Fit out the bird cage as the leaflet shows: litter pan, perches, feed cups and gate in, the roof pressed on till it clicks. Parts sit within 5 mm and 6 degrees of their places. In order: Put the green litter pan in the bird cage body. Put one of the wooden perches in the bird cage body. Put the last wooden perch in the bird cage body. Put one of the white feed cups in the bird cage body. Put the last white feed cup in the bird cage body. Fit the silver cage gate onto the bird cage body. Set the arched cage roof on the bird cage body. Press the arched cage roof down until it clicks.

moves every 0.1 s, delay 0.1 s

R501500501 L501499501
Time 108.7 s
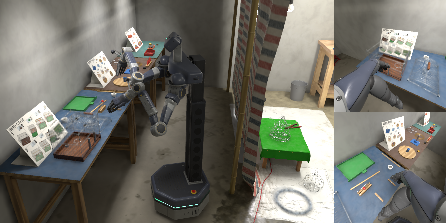C527 R394712834469591472483524596096t515488623i521606624m504606625r487607622l472604602e443696760 L410723703468582548584501554096t515512623i521394624m504394625r487393622l472396602e485743661

R501499501
R500498502500499501500
R498495503501499503500
R496492505502498504500e496505503
R495489506503497505500e493508507
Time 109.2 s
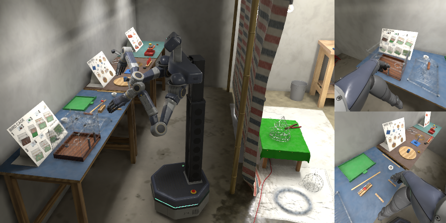C527 R393711834467590472481522596096t515488623i521606624m504606625r487607622l472604602e442696761 L410723703468582548584501554096t515512623i521394624m504394625r487393622l472396602e485743661

R493485507504496507500e492510509
R491481508505495509500e492510508
R491478508507494510500e492507510
R491475509508493510500e490509512
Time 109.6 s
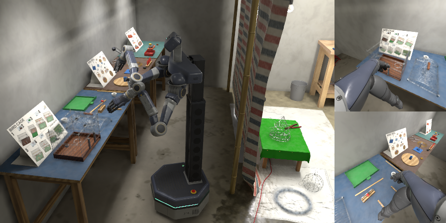C527 R389705837460588475474515595096t515488623i521606624m504606625r487607622l472604602e439699764 L410723703468582548584501554096t515512623i521394624m504394625r487393622l472396602e485743661

R490472508510491511500e488512516
R489468507512490512500e488513517
R490466505515489512500e488515520
R491464501517488512500e489517520
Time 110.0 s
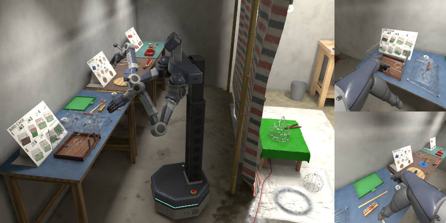C527 R383690841447583484459491591096t515488623i521606624m504606625r487607622l472604602e432705773 L410723703468582548584501554096t515512623i521394624m504394625r487393622l472396602e485743661

R491463497519487512500e489516524
R491462493522485511500e489517526
R492464488524484510500e490518527
R493467482526483509500e492518528
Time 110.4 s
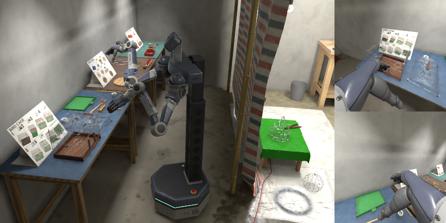C527 R379676840437577495447461575096t515488623i521606624m504606625r487607622l472604602e429710781 L410723703468582548584501554096t515512623i521394624m504394625r487393622l472396602e485743661

R494472476529481507500e493520531
R495478471531480506500e495520533
R495486465532479504500e497520534
R495494460533478502500e499520535
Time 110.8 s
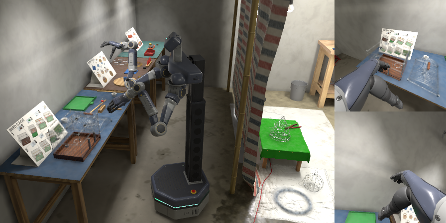C527 R375663830428569509437430534096t515488623i521606624m504606625r487607622l472604602e425718794 L410723703468582548584501554096t515512623i521394624m504394625r487393622l472396602e485743661

R493499460525480502500e500516537
R487496467505485503500e499509542
R481496475488488501500e500502546
R479501480480490497500e502498548
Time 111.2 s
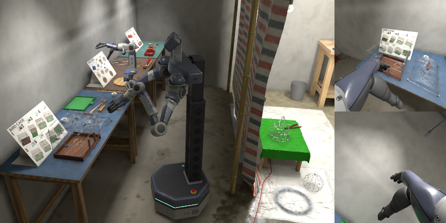C527 R371661813423563510436423491096t515488623i521606624m504606625r487607622l472604602e424724811 L410723703468582548584501554096t515512623i521394624m504394625r487393622l472396602e485743661

R481509484480490493500e505497548
R488512483495487494500e507495545
R496513482512483496500e508491542
R501516483520480497500e510489541
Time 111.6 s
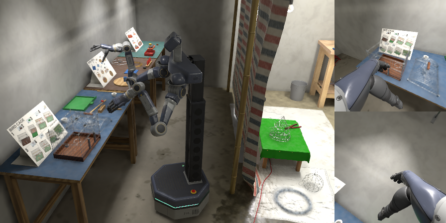C527 R363664803429569486431427494096t515488623i521606624m504606625r487607622l472604602e426722832 L410723703468582548584501554096t515512623i521394624m504394625r487393622l472396602e485743661

R503520488520480497500e513489540
R504525493517481495500e515490537
R505527498514482494500e517488536
R507528502512483493500e520488536 L501500500
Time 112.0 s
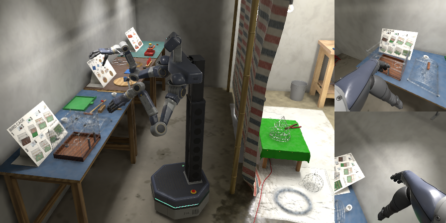C527 R364674797437577488435440454096t515488623i521606624m504606625r487607622l472604602e431718849 L410723703468582548584501554096t515512623i521394624m504394625r487393622l472396602e485743661

R508528506509485492500e521488533
R509527509507487492500e522489530
R510526512504488492500e522488527
R510524514502489492500e523489525
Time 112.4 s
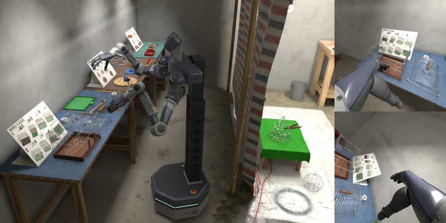C527 R367688799450586487442456431096t515488623i521606624m504606625r487607622l472604602e440712864 L410723703468582548584501554096t515512623i521394624m504394625r487393622l472396602e485743661

R510522516500491493500e523489522
R510519517498493493500e522490519
R510516517497495493500e522491517
R509514517496496494500e520492514
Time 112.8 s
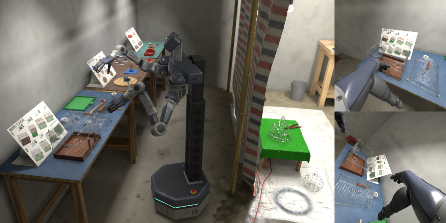C527 R371698806462591482448463423096t515488623i521606624m504606625r487607622l472604602e451708875 L410723703468582548584501554096t515512623i521394624m504394625r487393622l472396602e485744661

R509511517495497495500e520491513
R508509516495498495500e518492511
R507508516496499496500e516492509
R506506514496500497500e514494507
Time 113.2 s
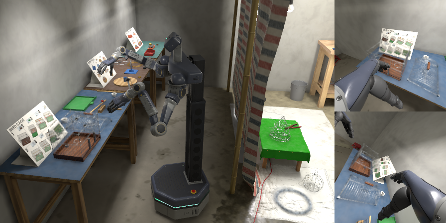C527 R375704813471592474449462423096t515488623i521606624m504606625r487607622l472604602e460704881 L410723703468582548584501554096t515512623i521394624m504394625r487393622l472396602e485744661

R505505513496501498500e513495506
R504504511496501498500e511495505
R504502509497500498500e507497503
R503501507498500499500e505498502
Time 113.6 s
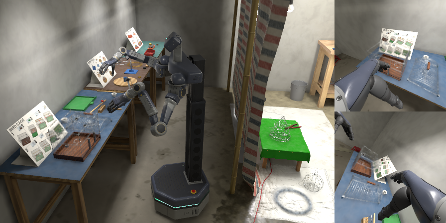C527 R377707819474591469447459426096t515488623i521606624m504606625r487607622l472604602e467702884 L410723703469582548584501554096t515512623i521394624m504394625r487393622l472396602e485744661

R502501505498501499500e505497502
R502500502
hold
hold
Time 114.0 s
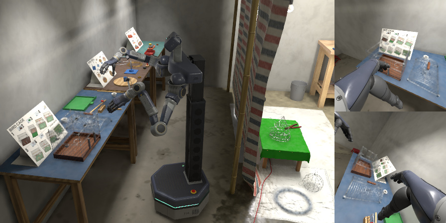C527 R378707821475591466446458427096t515488623i521606624m504606625r487607622l472604602e469701885 L410723703468582548584501554096t515512623i521394624m504394625r487393622l472396602e485743661

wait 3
R503499499
hold
hold
R501500499
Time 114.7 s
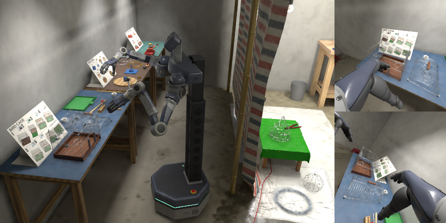C527 R378707821475591466446458427096t515488623i521606624m504606625r487607622l472604602e469701885 L410723703468582548584501554096t515512623i521394624m504394625r487393622l472396602e485743661

R502507499
R504517498
R505526498
R506533497e507520500
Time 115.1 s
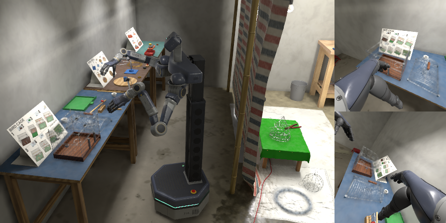C527 R379711821475591466446458427096t515488623i521606624m504606625r487607622l472604602e470703885 L410723703468582548584501554096t515512623i521394624m504394625r487393622l472396602e485743661

R506534496e509520500
R505529496500499501500e507517499
R504521498
R503514498500500500500
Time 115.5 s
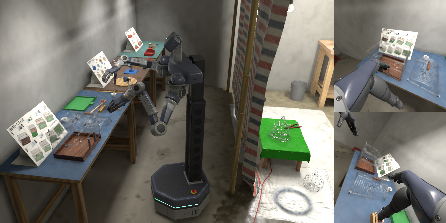C527 R380725820475591466446458427096t515488623i521606624m504606625r487607622l472604602e474712885 L410723703468582548584501554096t515512623i521394624m504394625r487393622l472396602e485743661

R502507499
hold
hold
hold
B503495495
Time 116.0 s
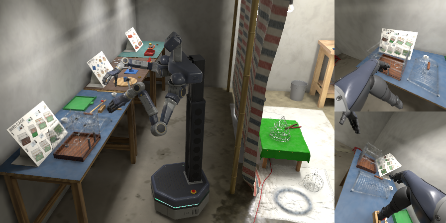C527 R381729819475591466446458427096t515488623i521606624m504606625r487607622l472604602e475714885 L410723703468582548584501554096t515512623i521394624m504394625r487393622l472396602e485743661

B507487486
B511478476
B515469468
B520461459
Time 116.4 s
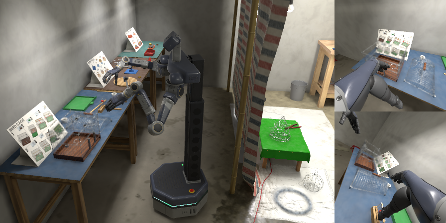C527 R380729828474591468443458429096t515488623i521606624m504606625r487607622l472604602e476714891 L405723711470581550586501550096t515512623i521394624m504394625r487393622l472396602e477743667

B523454452
B525449446
B526444442
B527441439
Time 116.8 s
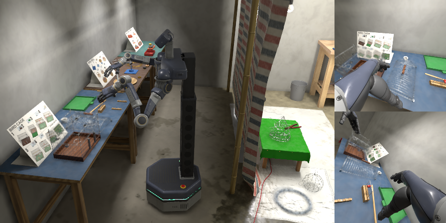C527 R377729867469591471434458438096t515488623i521606624m504606625r487607622l472604602e481714915 L384723748478582553593501537096t515512623i521394624m504394625r487393622l472396602e450743693

B528440437
B528440437
B527442439
B526445443
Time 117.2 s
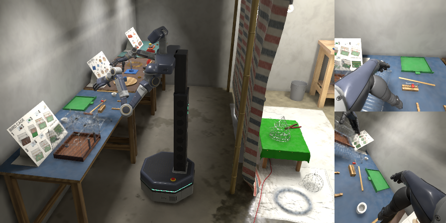C527 R382729918464591478423458452096t515488623i521606624m504606625r487607622l472604602e494714944 L367723800489582556598501519096t515512623i521394624m504394625r487393622l472396602e421743732

B524450447
B522456453
B519463460
B515470469
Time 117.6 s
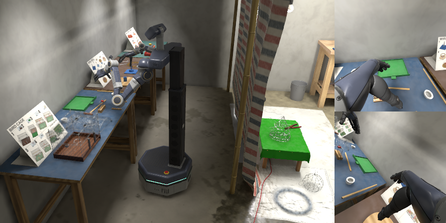C527 R397729964461591484416458467096t515488623i521606624m504606625r487607622l472604602e512714971 L360723850499582557600501501096t515512623i521394624m504394625r487393622l472396602e400743777

B510479478
R501498496 B506488487
hold
hold
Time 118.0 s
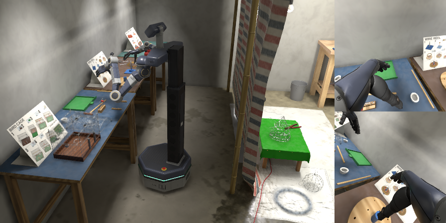C527 R403730978460591486414458472096t515488623i521606624m504606625r487607622l472604602e517714977 L360723867502582557600501495096t515512623i521394624m504394625r487393622l472396602e396744788

hold
hold
hold
hold
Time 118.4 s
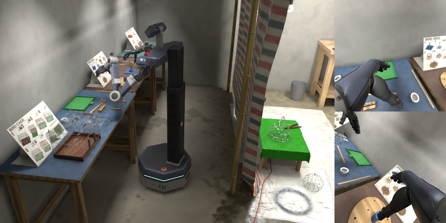C527 R403729977460591487414458471096t515488623i521606624m504606625r487607622l472604602e517714977 L360723865502582558600501495096t515512623i521394624m504394625r487393622l472396602e396743788

hold
hold
L495508497497500501500t500498501i500502501m500502500r500503500l500502501
L488518496494501502500t500490501i500510501m500511500r500511500l500508504
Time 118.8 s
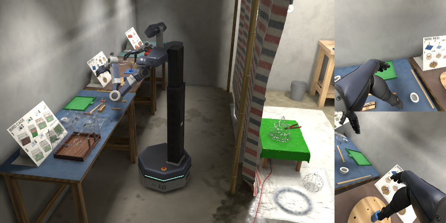C527 R403729978460591487414458472096t515488623i521606624m504606625r487607622l472604602e517714977 L360723866502582558600501495096t515512623i521394624m504394625r487393622l472396602e396743788

L481527494491501503500t500489501i500511501m500512500r500512500l500508504
L477533493488501505500t500487500i500512500m500512500r500512500
L475537492487501505500t500488500i500511500m500512500r500512500l501506503
L474538492487501505500t500487500i500512500m500512500r500512500l501512503e507504495
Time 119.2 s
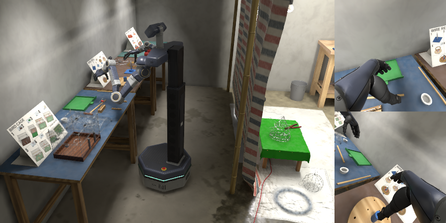C527 R403729978460591487414458472096t515488623i521606624m504606625r487607622l472604602e517714977 L352734864499589546600505493079t515500624i521407625m504406625r488406622l472404606e399746787

L473538492486501505500t500487500i500512500m500512500r500512500l500512502e504502495
L474538492486501505500t500495500i500501500m500501500r500505500l500508501e503502498
L474539492487501506500t501482498i500508499m500504499r500504500l500505500e503503500
L474538492487501506500t500497500i500504500m500505500r500503500l500505500e502502501
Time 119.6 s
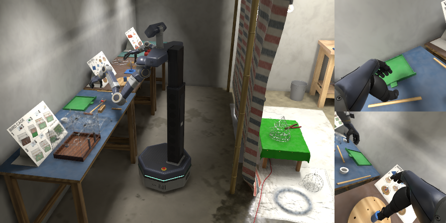C527 R403729978460591487414458472096t515488623i521606624m504606625r487607622l472604602e517714977 L340752860493596526599510490052t515486624i521420626m504419625r488420622l472417609e402748785

L476535493488501505500m500505500l500504500e499501503
L479531494489501504500t500499500i500502500m500501500r500502500e498500504
L485523496492500503500t500502500i500501500m500501500e498500504
L491514497495500503500i500499500
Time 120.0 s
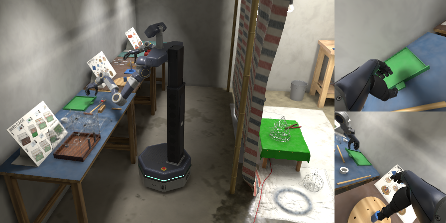C527 R403729978460591487414458472096t515488623i521606624m504606625r487607622l472604602e517714977 L328768856487599507598514485043t515481624i521424625m504423625r488423622l472421609e402748786

L496507498i500499500
L499502499
L500500499500500500500
hold
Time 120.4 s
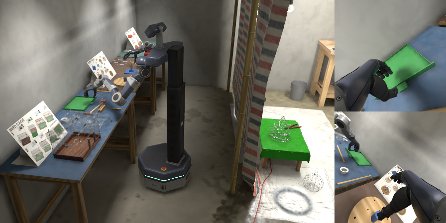C527 R403729978460591487414458472096t515488623i521606624m504606625r487607622l472604602e517714977 L325772856485599503598516485043t515482624i521424625m504424625r488423622l472421609e402749787

hold
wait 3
L502499498
hold
L501499499
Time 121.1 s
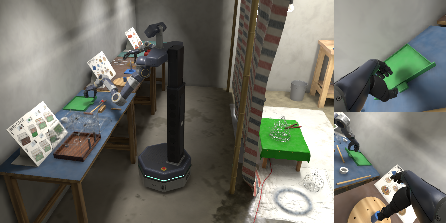C527 R403729978460591487414458472096t515488623i521606624m504606625r487607622l472604602e517714977 L326772855485599503598516485043t515482624i521424625m504424625r488423622l472421609e402749787

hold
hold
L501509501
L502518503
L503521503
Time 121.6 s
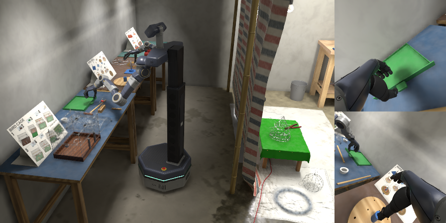C527 R403729978460591487414458472096t515488623i521606624m504606625r487607622l472604602e517714977 L326775856485599503598515485043t515482624i521424625m504424625r488423622l472421609e402749787

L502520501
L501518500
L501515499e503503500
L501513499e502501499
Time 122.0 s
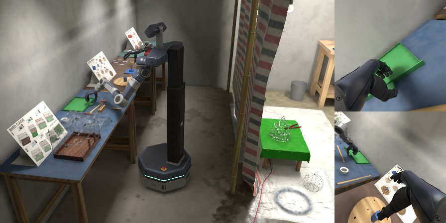C527 R403729978460591487414458472096t515488623i521606624m504606625r487607622l472604602e517714977 L326784857485599503598515485043t515482624i521424625m504424625r488423622l472421609e406753788

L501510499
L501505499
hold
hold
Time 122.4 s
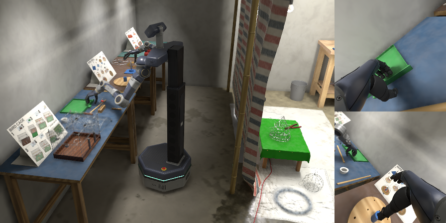C527 R403729978460591487414458472096t515488623i521606624m504606625r487607622l472604602e517714977 L326787857485599503598515485043t515482624i521424625m504424625r488423622l472421609e407753788

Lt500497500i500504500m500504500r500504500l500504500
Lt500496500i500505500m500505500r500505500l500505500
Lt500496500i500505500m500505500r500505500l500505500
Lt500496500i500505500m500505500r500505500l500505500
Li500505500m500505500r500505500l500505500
